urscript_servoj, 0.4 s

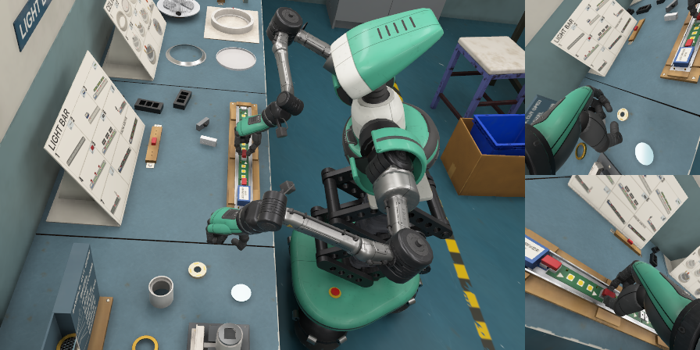R joints 130 24 -101 124 -114 88 -76, 475 15 822, 4 -3 -100, 100 -5 4, 2, tips 17 34 124, 17 58 126, 7 45 63, -10 43 56, -22 41 51. L joints 129 89 -87 95 109 -78 -27, 523 443 920, -1 0 -100, -83 56 1, 11, tips 17 -29 106, 18 -65 108, 7 -44 74, -10 -40 66, -21 -39 59. Torso joints 93. Base. Camera 569 1169 1852, -10 -71 -69, -99 2 12
servoj([2.2719, 0.4157, -1.7618, 2.1593, -1.9955, 1.5316, -1.3217]) # right
rq_move(249) # right
set_thumb([0.017, 0.034, 0.124]) # right
set_index([0.017, 0.058, 0.126]) # right
set_middle([0.007, 0.045, 0.063]) # right
set_ring([-0.010, 0.043, 0.056]) # right
set_little([-0.022, 0.041, 0.051]) # right
servoj([2.2499, 1.5595, -1.5267, 1.6495, 1.8996, -1.3691, -0.4701]) # left
rq_move(227) # left
set_thumb([0.017, -0.029, 0.106]) # left
set_index([0.018, -0.065, 0.108]) # left
set_middle([0.007, -0.044, 0.074]) # left
set_ring([-0.010, -0.040, 0.066]) # left
set_little([-0.021, -0.039, 0.059]) # left
set_torso([0.093])
set_base([0.000, 0.000, 0.0000])

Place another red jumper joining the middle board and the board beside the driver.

servoj([2.2708, 0.4320, -1.7635, 2.1687, -2.0067, 1.5039, -1.3610]) # right
rq_move(255) # right
set_thumb([0.019, 0.048, 0.119]) # right
set_index([0.019, 0.043, 0.120]) # right
set_ring([-0.011, 0.043, 0.056]) # right
set_little([-0.021, 0.041, 0.051]) # right
servoj([2.2496, 1.5592, -1.5270, 1.6484, 1.8999, -1.3690, -0.4709]) # left
rq_move(228) # left
set_index([0.017, -0.065, 0.107]) # left
set_little([-0.021, -0.039, 0.060]) # left
set_base([0.000, 0.000, 0.0003])
